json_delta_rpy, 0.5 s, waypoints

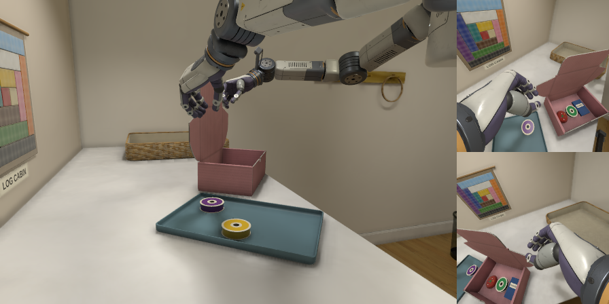R 687 -177 241, -10 76 -65, 99 14 0, 12, tips 15 34 124, 21 60 126, 4 60 126, -12 60 122, -27 62 109. L 574 201 237, 8 -61 -79, -99 -11 -1, 12, tips 15 -33 125, 21 -60 126, 4 -60 126, -13 -60 121, -28 -63 110. Base. Camera 277 780 265, 39 -90 -20, -92 -40 1

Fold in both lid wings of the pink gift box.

{"right": {"position": {"x": 0.7, "y": -0.6, "z": -0.7}, "rotation": {"roll": 0.0, "pitch": 0.1, "yaw": 0.0}, "thumb": {"thumb_x": 0.1, "thumb_y": -0.5, "thumb_z": -0.1}, "index": {"index_x": 0.0, "index_y": 0.0, "index_z": 0.1}, "middle": {"middle_x": 0.0, "middle_y": 0.1, "middle_z": -0.2}, "ring": {"ring_x": 0.0, "ring_y": -0.1, "ring_z": 0.0}, "little": {"little_x": 0.3, "little_y": 0.3, "little_z": 0.0}}, "left": {"position": {"x": 64.1, "y": -9.0, "z": 4.5}, "rotation": {"roll": -11.7, "pitch": -0.6, "yaw": 1.4}, "grip": 0.12, "thumb": {"thumb_x": -0.1, "thumb_y": -0.7, "thumb_z": 0.0}, "index": {"index_x": 0.0, "index_y": -0.4, "index_z": 0.0}, "middle": {"middle_x": 0.0, "middle_y": 0.1, "middle_z": 0.0}, "ring": {"ring_x": 0.0, "ring_y": 0.2, "ring_z": 0.0}, "little": {"little_x": 0.0, "little_y": 0.1, "little_z": 0.0}}}
